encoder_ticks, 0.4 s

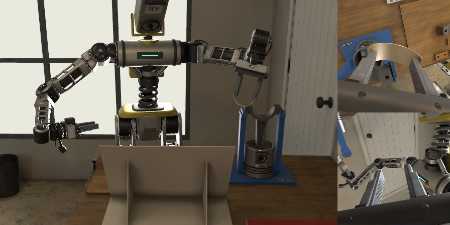R joints 26 55 -39 71 -32 105 -112, 348 -261 191, -34 94 0, -94 -34 -9, 36. L joints 88 41 -58 61 85 -108 -17, 557 304 352, 6 -23 -97, -60 -78 15, 58. Torso joints 479. Base. Camera 1928 -198 737, -94 15 -30, 15 99 0
2348,2678,1606,2859,1687,3244,779,36,3050,2512,1387,2740,3015,817,1860,58,479,0,0,2048

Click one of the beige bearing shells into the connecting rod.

2349,2681,1607,2863,1689,3243,783,36,3180,2617,1171,2787,3047,795,2082,60,476,0,0,2048
